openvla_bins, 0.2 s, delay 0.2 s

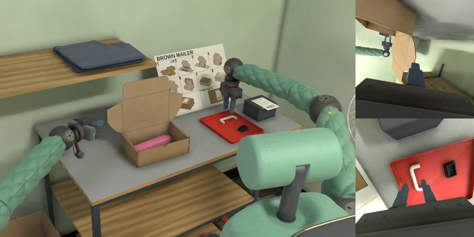R 242 -47 2000, -5 88 48, 53 43 -73, 34. L -299 18 1619, 47 -24 85, -87 -27 40, 0. Base. Camera 972, 5 -88 -48

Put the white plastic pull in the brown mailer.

127 134 132 128 127 128 79 128 128 128 128 128 128 1 128 128 128
